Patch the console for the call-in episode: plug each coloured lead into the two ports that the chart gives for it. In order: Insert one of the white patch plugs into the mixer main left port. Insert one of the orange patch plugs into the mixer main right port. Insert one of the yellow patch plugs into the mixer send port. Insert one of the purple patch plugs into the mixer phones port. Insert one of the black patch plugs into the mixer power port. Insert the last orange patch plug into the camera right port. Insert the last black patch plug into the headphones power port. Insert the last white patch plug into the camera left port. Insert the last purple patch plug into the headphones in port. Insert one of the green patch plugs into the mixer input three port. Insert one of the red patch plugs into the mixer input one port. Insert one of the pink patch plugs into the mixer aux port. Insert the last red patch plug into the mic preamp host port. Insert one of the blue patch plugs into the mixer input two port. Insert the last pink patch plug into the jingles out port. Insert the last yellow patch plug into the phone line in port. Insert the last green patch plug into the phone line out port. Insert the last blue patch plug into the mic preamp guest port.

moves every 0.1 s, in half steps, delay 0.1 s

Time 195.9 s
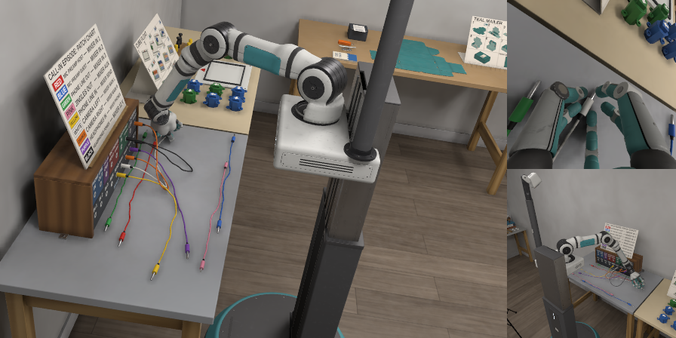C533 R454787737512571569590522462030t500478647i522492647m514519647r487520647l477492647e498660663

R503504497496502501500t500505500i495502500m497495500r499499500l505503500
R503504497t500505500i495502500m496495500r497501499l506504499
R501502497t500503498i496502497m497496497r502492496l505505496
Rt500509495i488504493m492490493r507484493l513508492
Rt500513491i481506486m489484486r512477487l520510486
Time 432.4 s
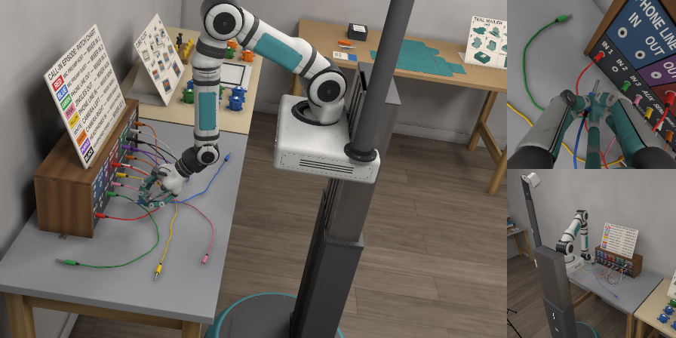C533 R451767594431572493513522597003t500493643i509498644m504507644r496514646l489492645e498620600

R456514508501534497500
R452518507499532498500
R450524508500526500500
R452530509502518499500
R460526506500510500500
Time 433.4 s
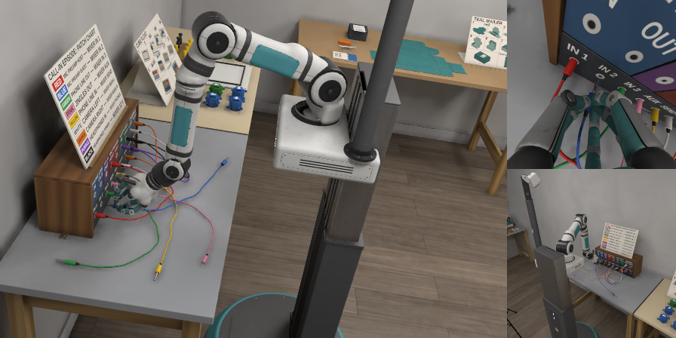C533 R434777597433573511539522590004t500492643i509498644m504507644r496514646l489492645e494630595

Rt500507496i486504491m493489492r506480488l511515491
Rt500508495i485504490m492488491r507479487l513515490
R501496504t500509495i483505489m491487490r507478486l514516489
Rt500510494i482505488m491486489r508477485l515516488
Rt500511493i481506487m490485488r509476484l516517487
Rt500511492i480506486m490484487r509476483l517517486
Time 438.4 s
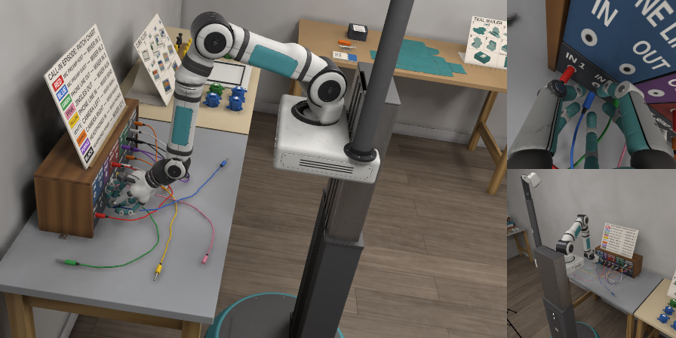C533 R430775597427568506529523593038t500473647i526492647m516522647r484523647l474491646e493632598

hold
Rt500502500i498500500m499498500r501498500l501501500
R504500500t500506500i495501500m497496500r503496500l504502500
R507500502t500509500i492502500m495493500r505493500l508503500
R507502502t500511500i490503500m494491500r506491500l510503500
R507502502t500511500i489504500m493490500r507490500l511504500
R507502502500498500500t500506500i495502500m496495500r503495500l507502500
Rt500505499i494502499m496496499r501499499l506502499
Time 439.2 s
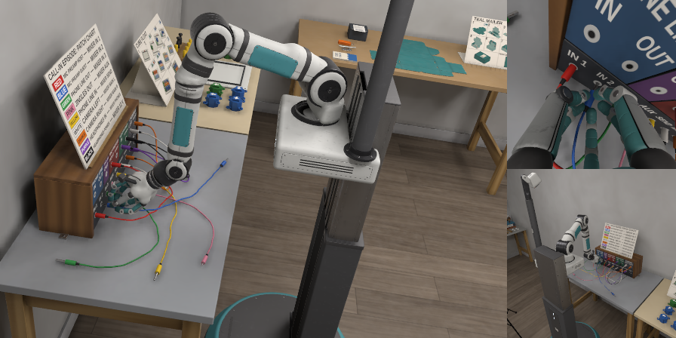C533 R431776597427568506529523593015t500486647i515495647m509512647r490514648l484495647e493632598

R505500502t500502498i496501497m497497497r503495496l504502497
R504502500t500505497i492503495m495493495r505491495l508503495
R504504500i494502496
R505502502t500504498i494502497l506503496
hold
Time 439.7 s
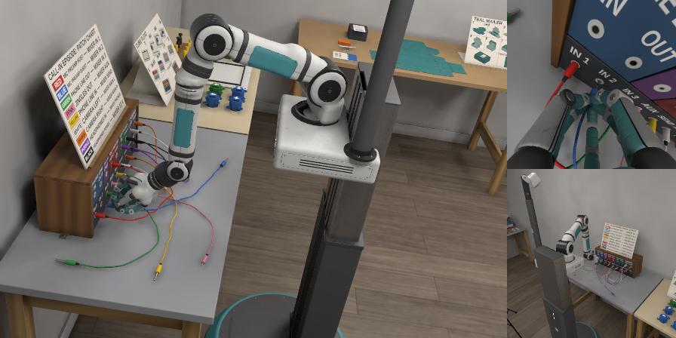C533 R432777597427568506528522593006t500490645i511496645m506508645r493512646l488494646e492633597

hold
R500496500
R498496501499502498500
R496494501
R494494500499502498500
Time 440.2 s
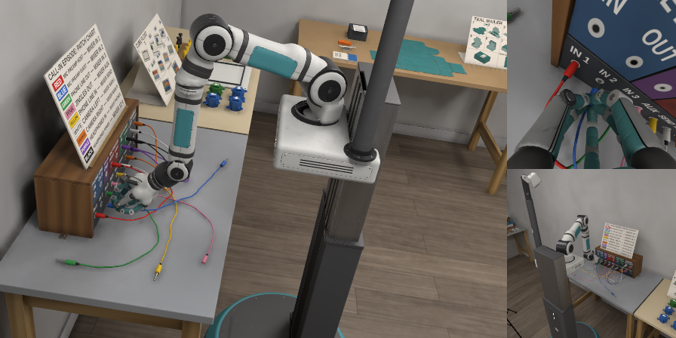C533 R432777597428569506529522593006t500490645i511496645m506508645r493511646l488494645e493632597

R490494502
R486492503l506504497
R482494504r504493496
R482496503
R484496502r504493496
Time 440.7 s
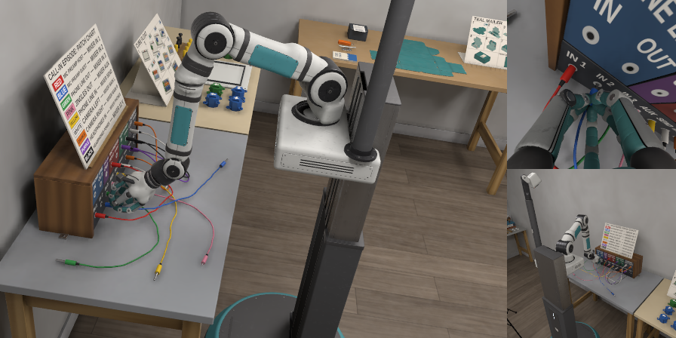C533 R430776597429570506530522593006t500490645i510497645m505508645r493512646l487494646e493632598

R480494503
R475494503
R473496502
R475496503
hold
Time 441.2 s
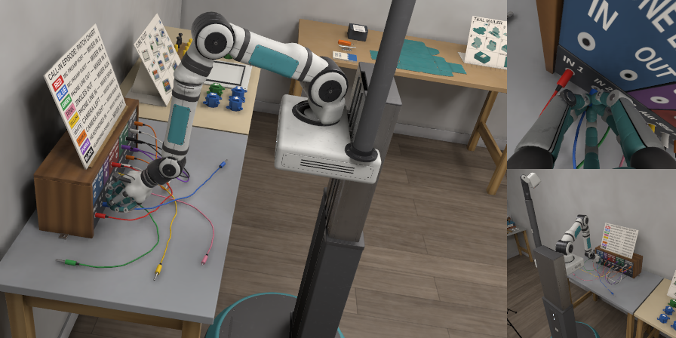C533 R427776598429570506530522593006t500490645i510497645m505508645r492512647l486495646e492632599

R490496502
hold
hold
R494496500t500501499i497501497m499498498r504494496l506503496
R496496501t500493501i504498500m504504501r499500499l499500499
R498496501t500485501i513496501m510511502r494507500l491498500
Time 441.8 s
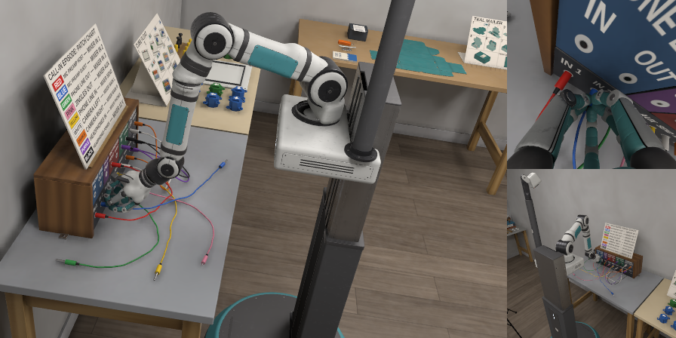C533 R427776598429570506530522593006t500490645i510497645m505508645r492512647l486495646e492632599

R501496502i515495502m511514502r492510500l488497501
R504498500t500488501r492510501l488497501
R507500502l493498501
R504500500499500498500i505498501r498503500
R505502502i504498501
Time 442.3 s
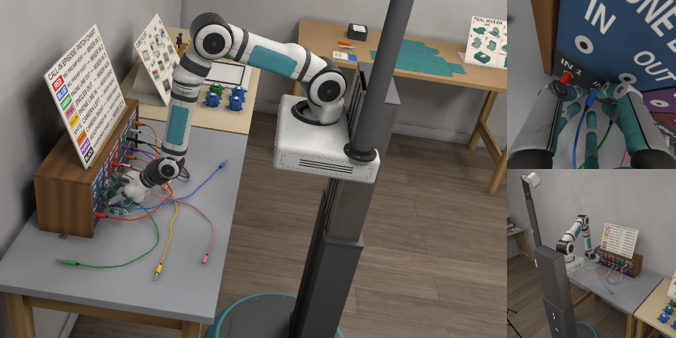C533 R427776598428569506530522593038t500474646i524492646m515522646r484522647l474491647e492632599

R507502502i504499501r501499500
R509502501
R511500500i501500500
R511500500499500498500i499500500
hold
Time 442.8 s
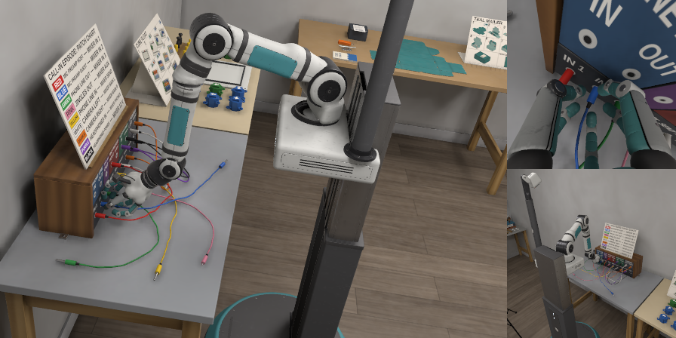C533 R428777597429570506530522593039t500472647i528491647m516523646r484522647l474491647e492633598

hold
hold
R511486502
R522474501500498500500
R535464498500496500500
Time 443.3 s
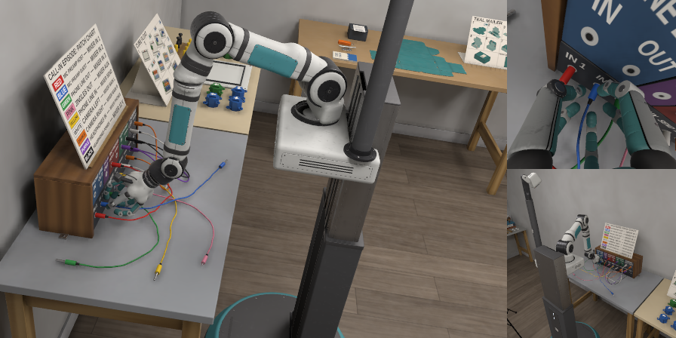C533 R430775597430571506530522593039t500472647i527491647m516523646r484522647l474491647e493632598

R545462496500490500500
R555468494500482500500
R564478493499474498500
R565490491499468498500
R565500491501464497500
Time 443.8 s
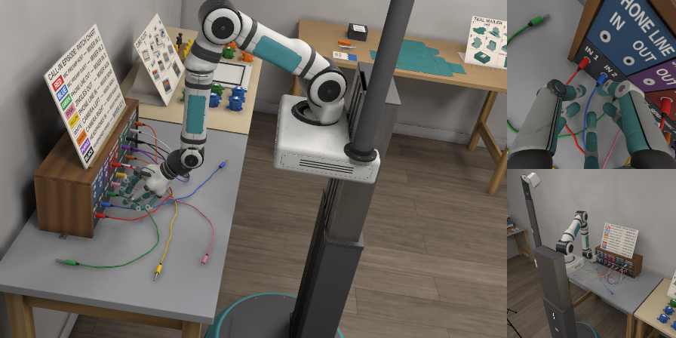C533 R444768595430571495515522596039t500472647i527491647m516523646r484522647l474491647e497622600

R563506492501462497500
R562506490499462498500
R562506490499464498500
R562504490501464497500
R562504490500462496500
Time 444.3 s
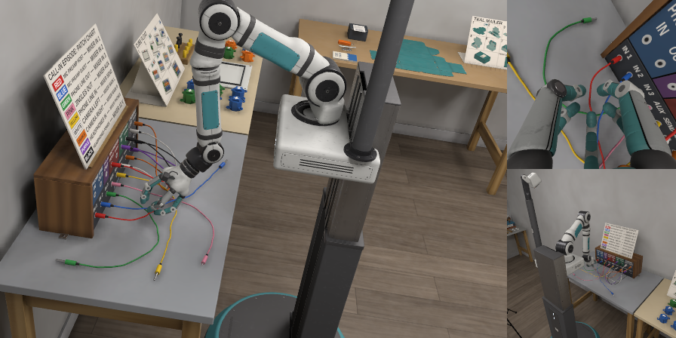C533 R460769591437573473483521596039t500472647i527491647m516523646r484522647l474491647e495622607

R562504490499462496500
R563506492499464498500
R562506490501464497500
R562506490501462497500
R562506490501462497500
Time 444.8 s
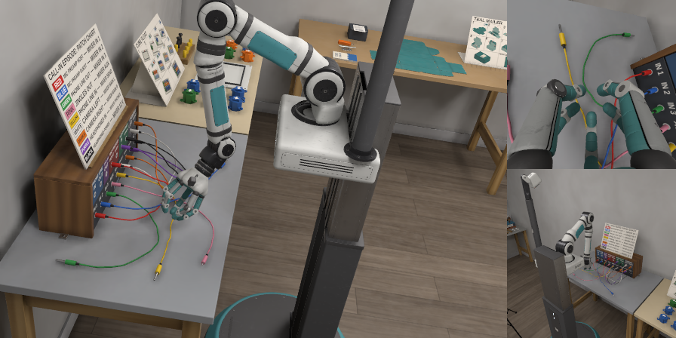C533 R479771587453575453449520584039t500472647i527491647m516523646r484522647l474491647e494624616

R560504490502464499500
R560504488502464499500
R562506490501464497500
R562506490501464497500
R559504491502466499500
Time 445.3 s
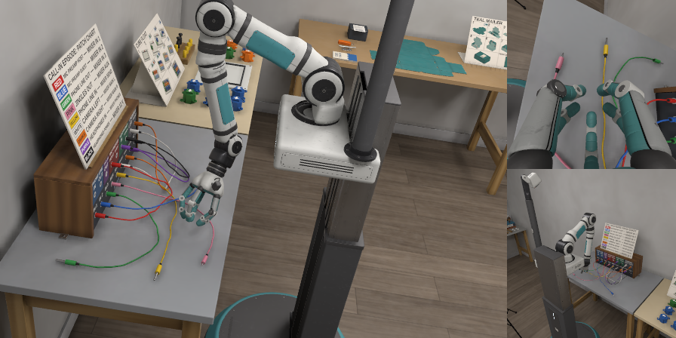C533 R495773583471576442425520563039t500472647i527491647m516523646r484522647l474491647e493626621

R552504491502468499500
R544504492501472497500
R538502492501478497500
R530500495502484499500
R523500498500488500500
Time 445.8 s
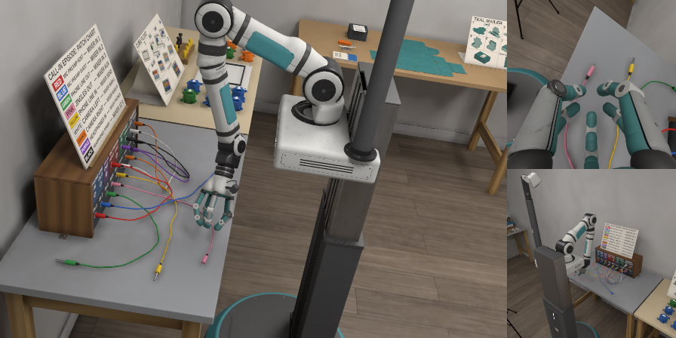C533 R506774581486578439413519545039t500472647i527491647m516523646r484522647l474491647e493626621

R513500500500492500500
hold
hold
R500500489
R498500477498502501500
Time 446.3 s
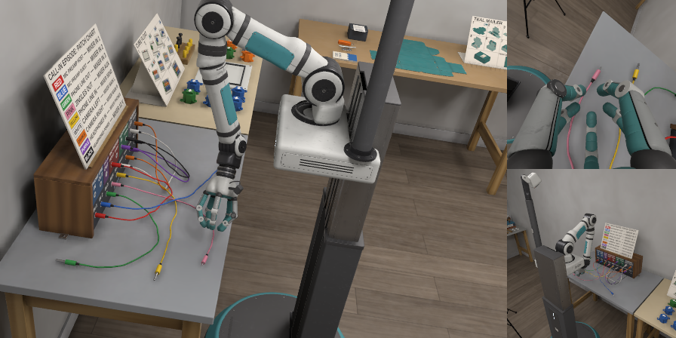C533 R508775580488578438411519542039t500472647i527491647m516523646r484522647l474491647e492627619

R495502463498504501500
R492502456498504501500
R491504446496504501500
R489504442496504501500
R491508446496504501500
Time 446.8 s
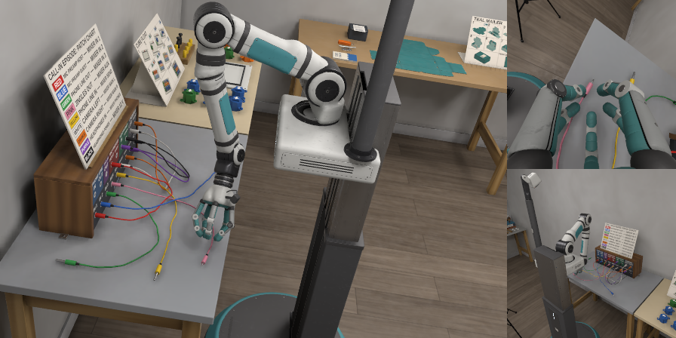C533 R505776567486576437412520544039t500472647i527491647m516523646r484522647l474491647e493629603

R493510453496504501500
R496518472
R500524487
R499528498
R503528501
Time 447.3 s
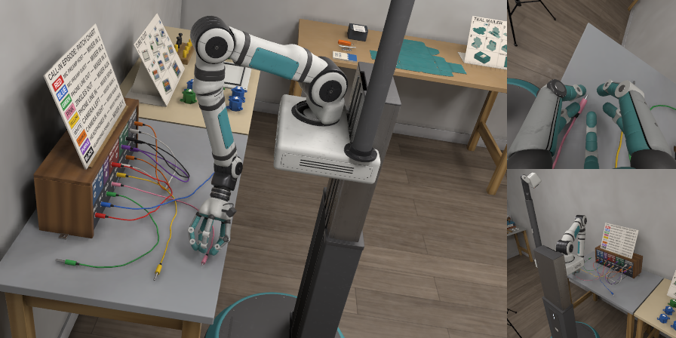C533 R504782560484575436413520545039t500472647i527491647m516523646r484522647l474491647e493635594

R503526501
R503522501
R503516501
R501510502
R503504503
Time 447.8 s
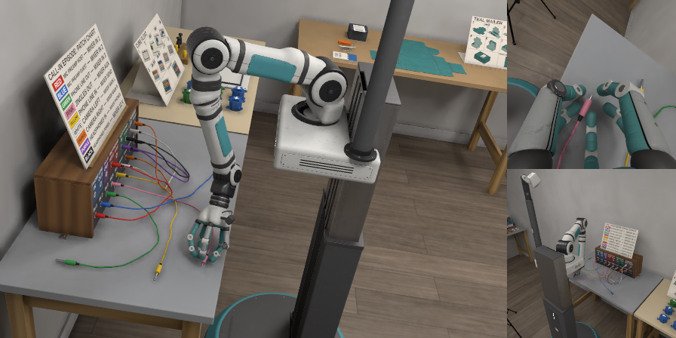C533 R504787559484575436413520545039t500472647i527491647m516523646r484522647l474491646e491641593

hold
Rr499501500l499501500
Rr498501500
Rt500502500i498501499m499499500r500499500l500501500
R501500504500502500500t500505500i494502499m497496500r502496500l504502500
R502502506t500508500i491503500m495493500r504493501l507503501
R503504507t500508500i490503500m494491500r505492500l509504500
Rt500503498i496502498m497496498r502496498l504502498
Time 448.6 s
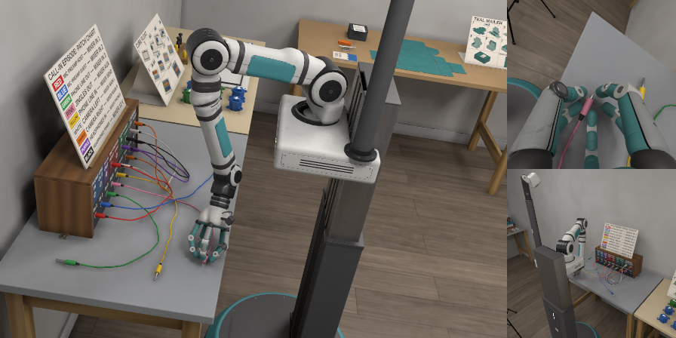C533 R504788560484576436414520546028t500478647i521493647m513519647r488518647l480493647e491642594

R502502506t500507497i491503495m494492495r505492495l509504495
Rt500510495i487504492m492489492r508487492l513506492
R503500503i489504495r507488494l512506494
Rt500506498i493502497m496494497
Rt500501500i499501500m499499500r500493497l504505498
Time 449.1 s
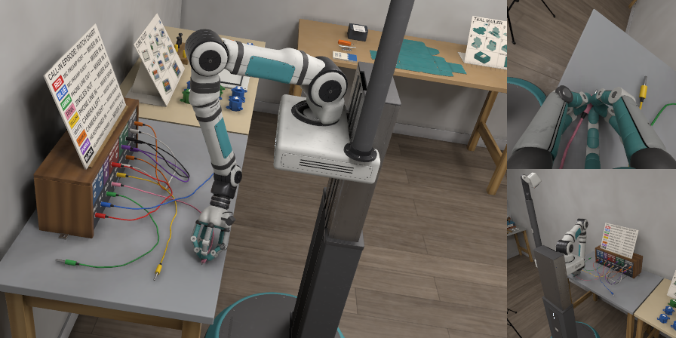C533 R504789561484575436414520546009t500488643i509496642m506508641r495514644l488492644e490643595

Rt500497502i505499503m503504503r497498500l498503501
R501492502i504499502m502503502r497497500l499503500
R501484502
R497472503t500501499i499501499m499499499r500494498l503504498
R489466504500502500500t500505497i493502496m496495497r504490495l508506495
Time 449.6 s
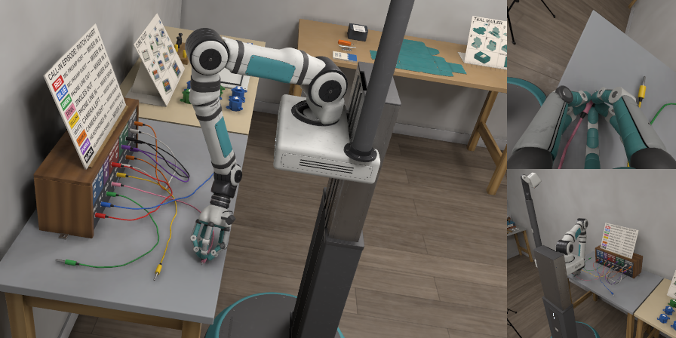C533 R504786561484575436414520546014t500485645i513495644m508511644r493515645l485492645e491639595

R468474506500506500500t500507497i491503496m495493496r505489494l510507494
R447488507500508500500t500505498i493502496
R431496509500510500500t500501500i498501499m499498499r501493497l505505497
R422498510500510500500t500497502i503499502m502502502r498497500l500504500
R424498509500510500500
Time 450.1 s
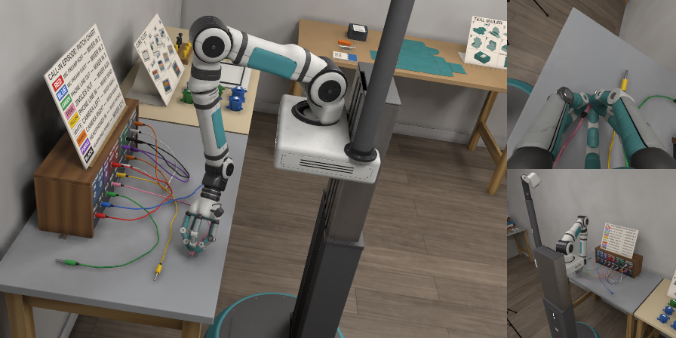C533 R493782562480576438416520551008t500488644i510496643m506508643r495513645l488492644e492634599

R433498508500510500500t500499501
R443498508500510500500t500502499i498501499m499499499r501494497l504505498
R455500506t500498501i503499502m502503502r497498501l499503501
R470504505501504502500r496498501l498504501
R482508504501504502500l498504501
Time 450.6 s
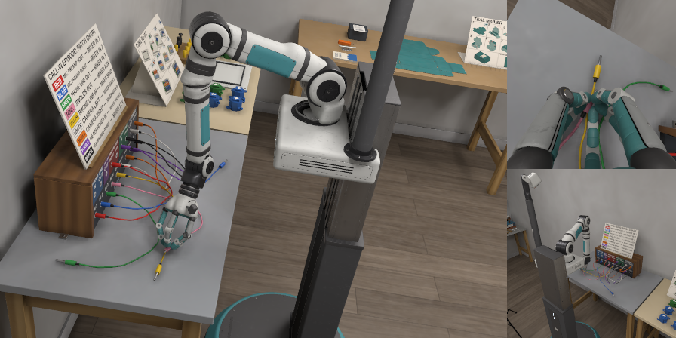C533 R475783564476576439421521557013t500486645i513496645m508511645r493515646l485492646e491634603

R493506503r497497500l499505500
hold
Rr498496499l501505499
Rr499495498l502505499
Rr499494498
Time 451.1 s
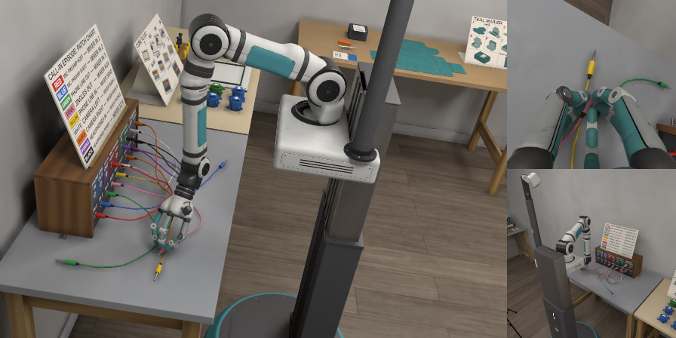C533 R473784564474576440422520559018t500484646i515495646m510513646r490516648l483494648e491635602

Rr500494498l503505498
Rr500494498
R503500501t500498500i502500500m501502500r499495497l502505497
R504502500t500494500i505499500m503504500r496498497l498504497
R506506498t500491500i508498500m505507500r493502497l494503497
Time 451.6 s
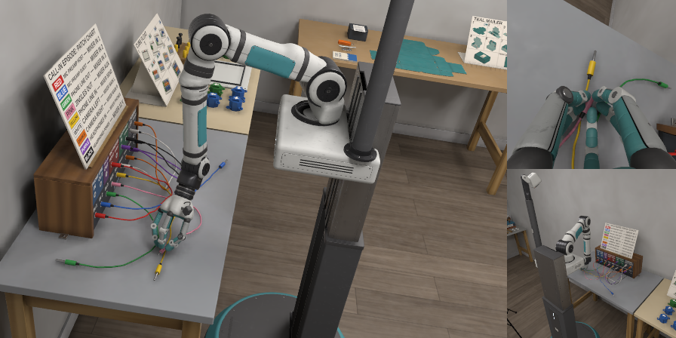C533 R473784564474576440422520559019t500483646i516495646m510514646r490515647l483494647e491635602

R504506499i508497501r493503499l493502498
R502504499r494503499l494502498
Rl496501500
R502496499i501500500r498501500l497500500
Rr500501501
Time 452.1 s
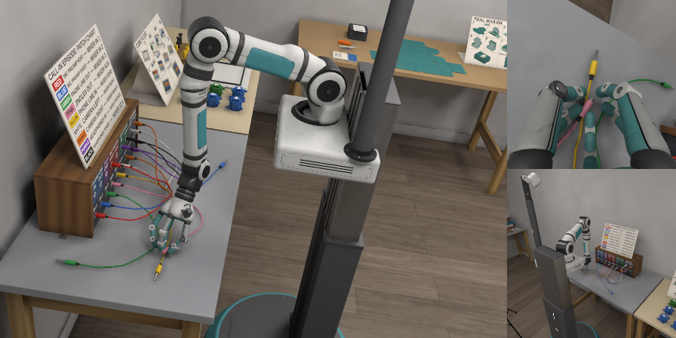C533 R473786564474576440422520559035t500475646i524492647m515520646r482520645l475495645e490636602

Rr502501501l500499501
R503500501r503500501l502498501
R501504504r503500501
R501506504
R504504505
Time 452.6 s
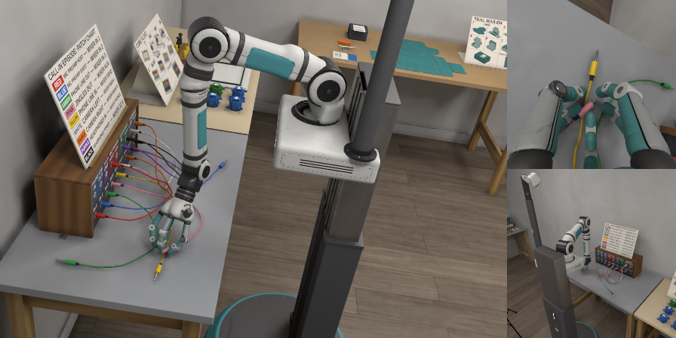C533 R473786563474576440422520559035t500475646i524492647m515520646r484521646l475493646e490637602

R503504503
R503502503
hold
hold
hold
